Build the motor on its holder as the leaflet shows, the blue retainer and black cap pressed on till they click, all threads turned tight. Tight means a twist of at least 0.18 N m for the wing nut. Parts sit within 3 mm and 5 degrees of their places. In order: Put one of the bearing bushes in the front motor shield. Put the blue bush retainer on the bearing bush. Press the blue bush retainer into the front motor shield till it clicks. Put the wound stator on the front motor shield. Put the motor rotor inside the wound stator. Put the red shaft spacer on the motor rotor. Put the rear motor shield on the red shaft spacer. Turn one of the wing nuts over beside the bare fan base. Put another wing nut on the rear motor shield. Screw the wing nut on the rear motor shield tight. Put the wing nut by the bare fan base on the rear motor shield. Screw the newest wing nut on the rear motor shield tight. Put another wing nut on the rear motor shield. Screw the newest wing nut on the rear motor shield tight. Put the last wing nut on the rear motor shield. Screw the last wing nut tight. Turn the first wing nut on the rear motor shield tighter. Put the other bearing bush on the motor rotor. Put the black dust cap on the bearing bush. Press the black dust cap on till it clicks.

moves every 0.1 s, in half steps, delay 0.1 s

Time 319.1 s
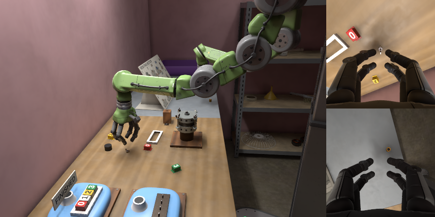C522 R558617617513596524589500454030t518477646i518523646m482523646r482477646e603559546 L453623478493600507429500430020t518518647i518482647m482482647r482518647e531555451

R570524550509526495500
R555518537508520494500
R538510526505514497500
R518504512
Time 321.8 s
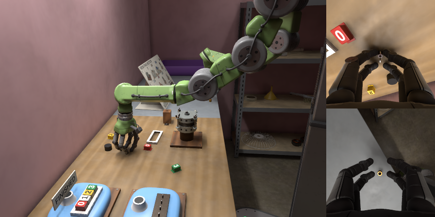C522 R572622628521594527579500438030t518477646i518523646m482523646r482477646e606562550 L452635478492599507432500426010t518512647i518486647m482487647r482514647e530559452

Lt500494500i500505500m500506500r500495500
Li500505500m500506500r500495500
Lt500499500i500501500r500495500
Lt500490495i500514493m500513493r500487494
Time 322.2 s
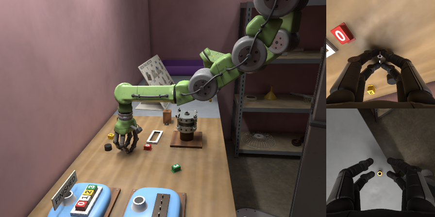C522 R572622628521594527579500438030t518477646i518523646m482523646r482477646e606562550 L452635478492599507432500426000t518506647i518490647m482494647r482509647e530559452

Lt500472482i500538474m500536473r500464475
Lt500460467i500551450m500550448r500451450
Lt500459462i500553443m500551441r500449443
L501494498i500553443m500551442
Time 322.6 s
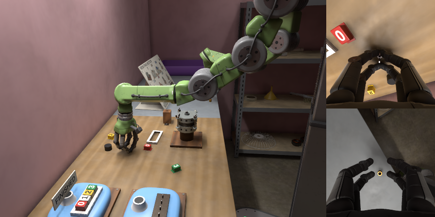C522 R572622628521594527579500438030t518477646i518523646m482523646r482477646e606562550 L452635478492599507432500426000t518503646i518492646m482497645r482505645e530559452

L503476500t501460464r500450445
L503454500501500498500t501461466i500554443m500551443r500450446
L507432501501496498500
L512420502501492498500
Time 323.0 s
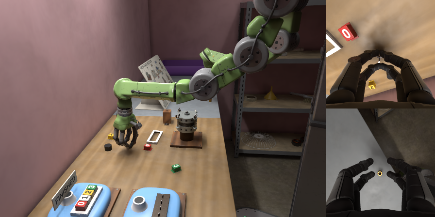C522 R572622628522594527579500438030t518477646i518523646m482523646r482477646e606562550 L452629479493599507433500426000t518502645i518491646m482497645r482505645e531558452

L521416506501484498500
L531420510501476498500
L547432515501464498500
L559442520501452498500
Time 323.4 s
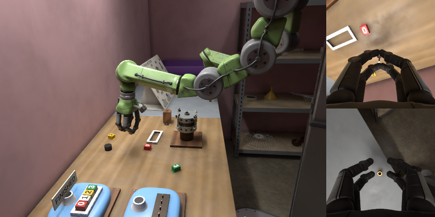C522 R572622628522594527579500438030t518477646i518523646m482523646r482477646e606562550 L457612480492599507444501417000t518502645i518491646m482497645r482505645e534558451

L566458523501444498500
L571470524501442498500
L572478526503442497500
L571480524503440497500
